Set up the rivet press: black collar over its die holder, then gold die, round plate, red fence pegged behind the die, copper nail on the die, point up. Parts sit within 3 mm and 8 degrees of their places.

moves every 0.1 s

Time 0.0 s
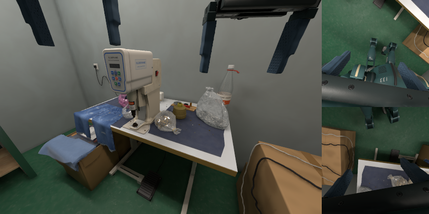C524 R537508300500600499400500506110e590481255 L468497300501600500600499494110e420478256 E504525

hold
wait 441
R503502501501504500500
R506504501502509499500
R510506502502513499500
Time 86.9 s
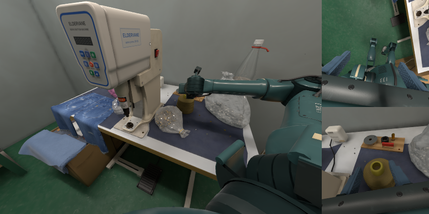C535 R537569391513555583599500485060e599533318 L426488270501600500585499552110e412470206 E468535

hold
hold
hold
hold
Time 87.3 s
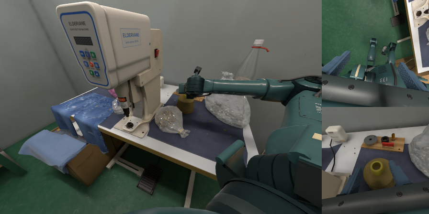C535 R537569391513555583599500485060e599533318 L426488270501600500585499552110e412470206 E468535

hold
hold
hold
hold
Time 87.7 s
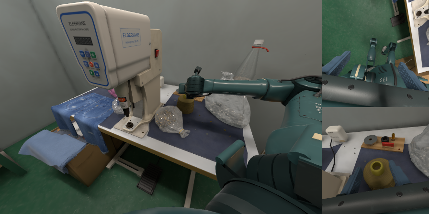C535 R537569391513555583599500485060e599533318 L426488270501600500585499552110e412470206 E468535

hold
hold
hold
hold
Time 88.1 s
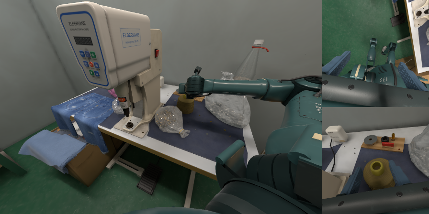C535 R537569391513555583599500485060e599533318 L426488270501600500585499552110e412470206 E468535

hold
hold
hold
R501508506
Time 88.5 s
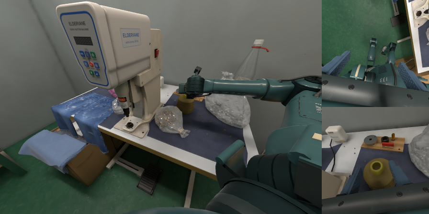C535 R537569391513555583599500485060e599533318 L426488270501600500585499552110e412470206 E468535

R502515512500500499500
R503519515
R502518515
R502515514
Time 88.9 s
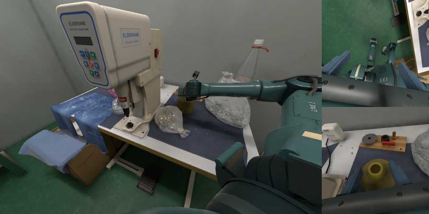C535 R538576396513554583599500485060e598534320 L426488270501600500585499552110e412470206 E468535

R502511511
R501505506
hold
R500500500
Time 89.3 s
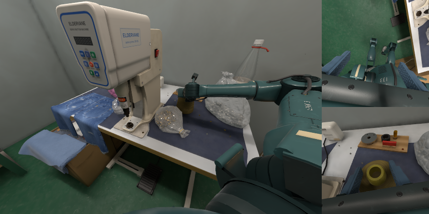C535 R538579399513554583599500485060e596534321 L426488270501600500585499552110e412470206 E468535

R500500500500500500460
R500500500500500500460
R500500500500500500460
R500500500500500500460
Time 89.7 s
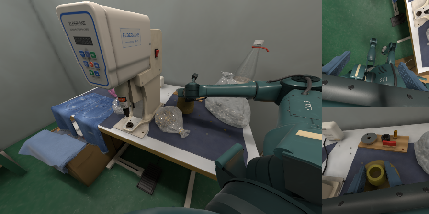C535 R538579399513554583599500485038e596534321 L426488270501600500585499552110e412470206 E468535

R500500500500500500462
hold
hold
hold
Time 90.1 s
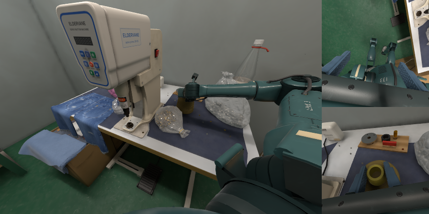C535 R538579399513554583599500485038e596534321 L426488270501600500585499552110e412470206 E468535

hold
hold
R498493500
R494486501
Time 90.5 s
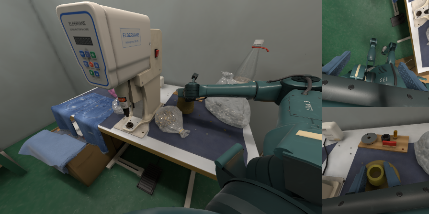C535 R538578399513555583599500485038e596534321 L426488270501600500585499552110e412470206 E468535

R483485504
R472491506
R465496507
R464499507
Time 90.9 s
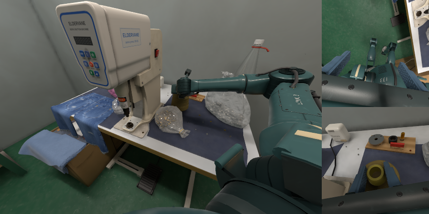C535 R530574401513555583599499484038e588530327 L426488270501600500585499552110e412470206 E468535

R468502507
R475506505
R487509502
R496509501
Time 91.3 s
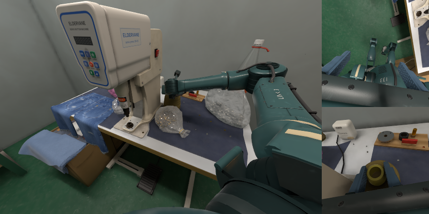C535 R517577404513554583599499484038e578528333 L426488270501600500585499552110e412470206 E468535

R500506500
hold
hold
hold
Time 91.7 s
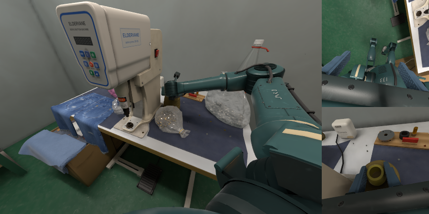C535 R517579405513554583599500484038e577529333 L426488270501600500585499552110e412470206 E468535

R500501499499500500520
hold
hold
hold
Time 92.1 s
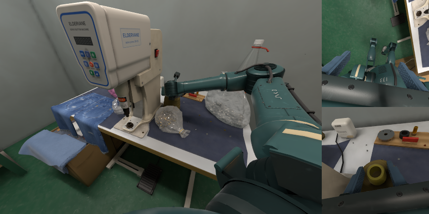C535 R517579404513555583599499484056e577529333 L426488270501600500585499552110e412470206 E468535

hold
hold
hold
hold
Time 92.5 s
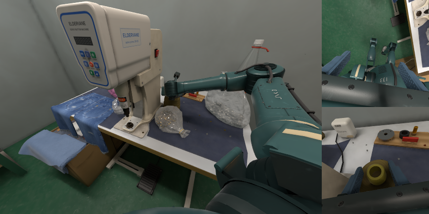C535 R517579404513555583599499484058e577529333 L426488270501600500585499552110e412470206 E468535

hold
R501500500
hold
hold
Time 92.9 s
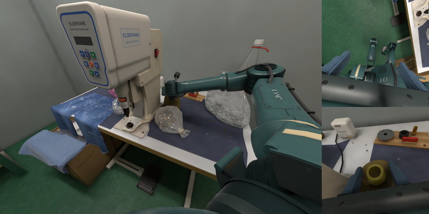C535 R517579404513555583599499484058e578529333 L426488270501600500585499552110e412470206 E468535

hold
hold
R500489498
R500477497
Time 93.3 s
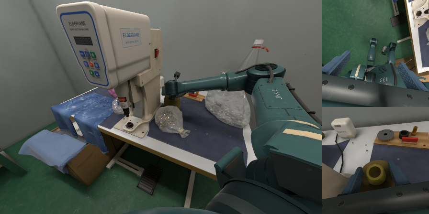C535 R517579404514555583599499484058e578529333 L426488270501600500585499552110e412470206 E468535

R502467497
R506466499
R517475508
R530488518498500500497e518500489
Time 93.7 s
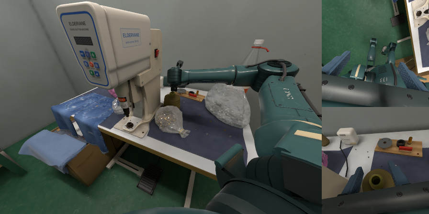C535 R519565404513555583599499485058e582526330 L426488270501600500585499552110e412470206 E468535

R540496525497501501500e520504488
R544498528498501501500e518506489
R545501529498501500500
R544504530497500500496
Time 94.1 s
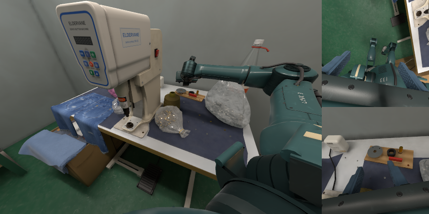C535 R539563416514558580599500483055e590528325 L426488270501600500585499552110e412470206 E468535

R540510530497500500500
R536516530
R530523529499500500500
R523530528499500500500
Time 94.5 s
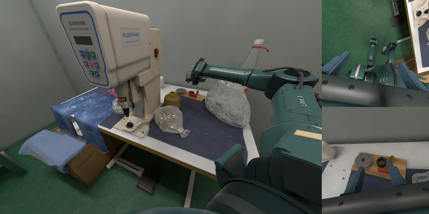C535 R554570429513561578599500483051e591531325 L426488270501600500585499552110e412470206 E468535

R516535526e484504513
R510536523e482504513
R504530517500500500500
R501523511
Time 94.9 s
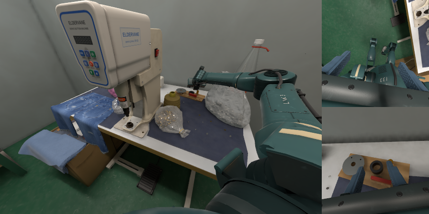C535 R560582438514561578599499483051e584533330 L426488270501600500585499552110e412470206 E468535

R499513505
hold
R499500500
hold
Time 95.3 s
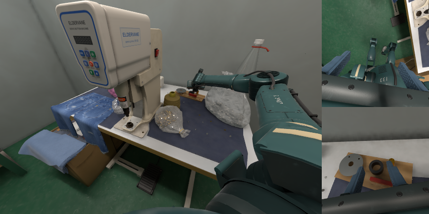C535 R560587440514561578599500483051e582534331 L426488270501600500585499552110e412470206 E468535

hold
hold
hold
hold
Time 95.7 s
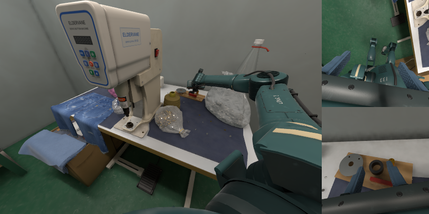C535 R560587440514561578599500483051e582534331 L426488270501600500585499552110e412470206 E468535

hold
hold
hold
hold
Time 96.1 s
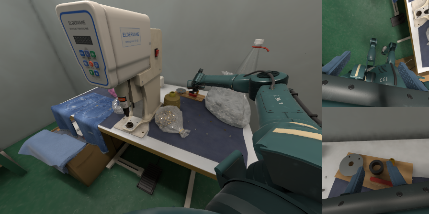C535 R560587440514561578599500483051e582534331 L426488270501600500585499552110e412470206 E468535

hold
hold
hold
hold
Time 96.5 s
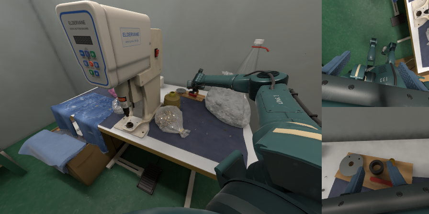C535 R560587440514561578599500483051e582534331 L426488270501600500585499552110e412470206 E468535

hold
hold
hold
hold
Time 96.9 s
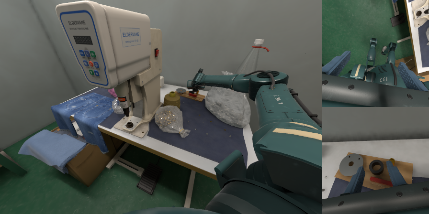C535 R560587440514561578599500483051e582534331 L426488270501600500585499552110e412470206 E468535

hold
hold
hold
hold
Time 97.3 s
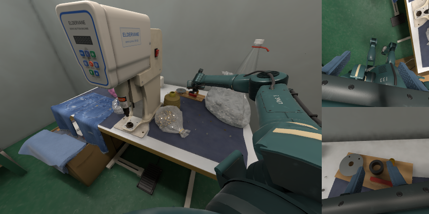C535 R560587440514561578599500483051e582534331 L426488270501600500585499552110e412470206 E468535

hold
hold
hold
hold
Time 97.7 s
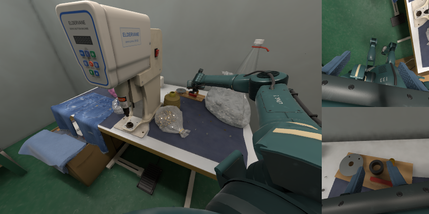C535 R560587440514561578599500483051e582534331 L426488270501600500585499552110e412470206 E468535

hold
hold
hold
hold
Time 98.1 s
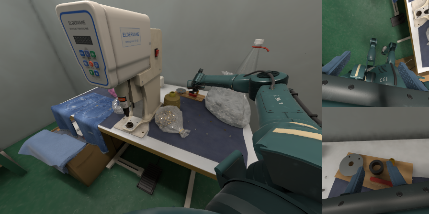C535 R560587440514561578599500483051e582534331 L426488270501600500585499552110e412470206 E468535

hold
hold
hold
hold
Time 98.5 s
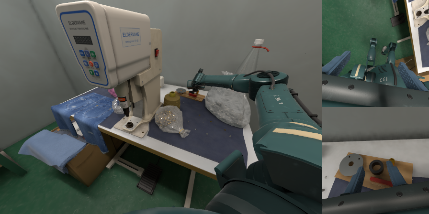C535 R560587440514561578599500483051e582534331 L426488270501600500585499552110e412470206 E468535

hold
hold
hold
hold
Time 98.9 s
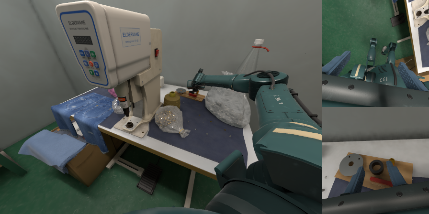C535 R560587440514561578599500483051e582534331 L426488270501600500585499552110e412470206 E468535

hold
hold
hold
hold
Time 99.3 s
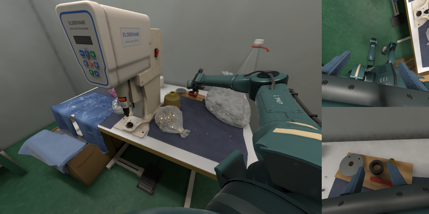C535 R560587440514561578599500483051e582534331 L426488270501600500585499552110e412470206 E468535

hold
hold
hold
hold
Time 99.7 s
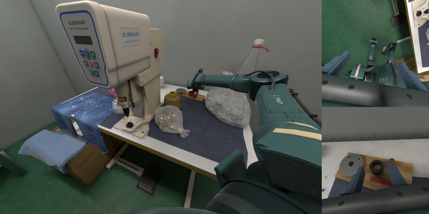C535 R560587440514561578599500483051e582534331 L426488270501600500585499552110e412470206 E468535

hold
hold
hold
hold
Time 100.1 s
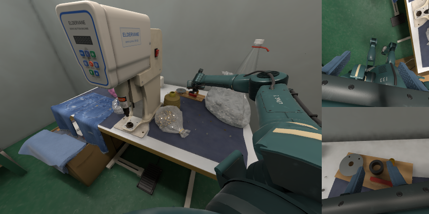C535 R560587440514561578599500483051e582534331 L426488270501600500585499552110e412470206 E468535

hold
hold
hold
hold
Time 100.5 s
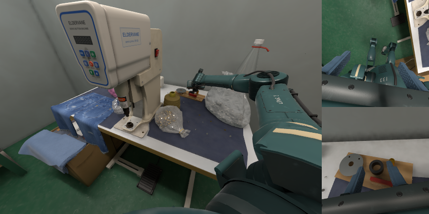C535 R560587440514561578599500483051e582534331 L426488270501600500585499552110e412470206 E468535

hold
hold
hold
hold
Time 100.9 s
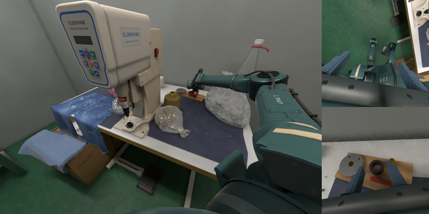C535 R560587440514561578599500483051e582534331 L426488270501600500585499552110e412470206 E468535

hold
hold
hold
hold
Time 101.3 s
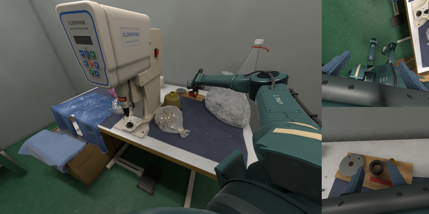C535 R560587440514561578599500483051e582534331 L426488270501600500585499552110e412470206 E468535

hold
hold
hold
hold
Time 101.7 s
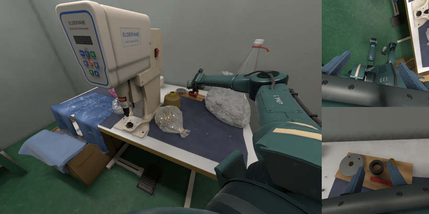C535 R560587440514561578599500483051e582534331 L426488270501600500585499552110e412470206 E468535

hold
hold
hold
hold
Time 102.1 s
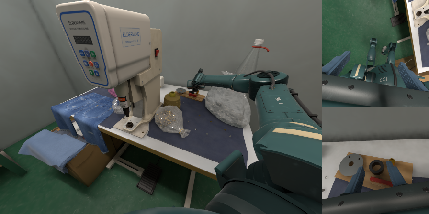C535 R560587440514561578599500483051e582534331 L426488270501600500585499552110e412470206 E468535

hold
hold
hold
hold
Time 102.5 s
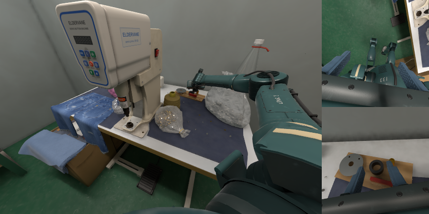C535 R560587440514561578599500483051e582534331 L426488270501600500585499552110e412470206 E468535

hold
hold
hold
hold
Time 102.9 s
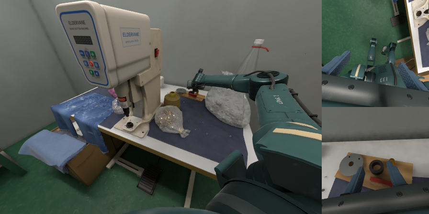C535 R560587440514561578599500483051e582534331 L426488270501600500585499552110e412470206 E468535

hold
hold
R500509506500499500500
R501518511499497500500
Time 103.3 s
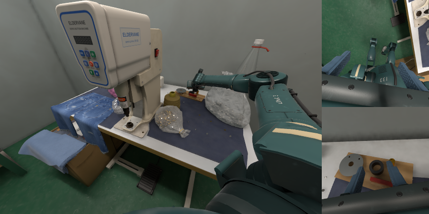C535 R560587440513561578599500483051e581535332 L426488270501600500585499552110e412470206 E468535

R501522513499497500500
R501519513500498501500
R501515511
R501510509
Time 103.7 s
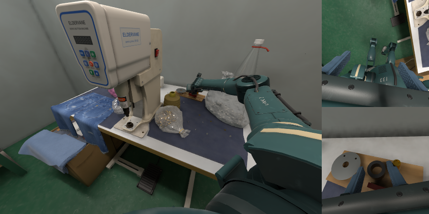C535 R560596447510562578599500487051e575539335 L426488270501600500585499552110e412470206 E468535

R500505504
hold
R500500500
hold
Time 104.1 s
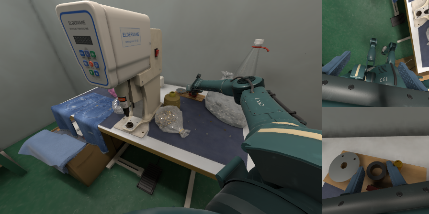C535 R560597448510562578599500487051e573540336 L426488270501600500585499552110e412470206 E468535

hold
hold
hold
hold
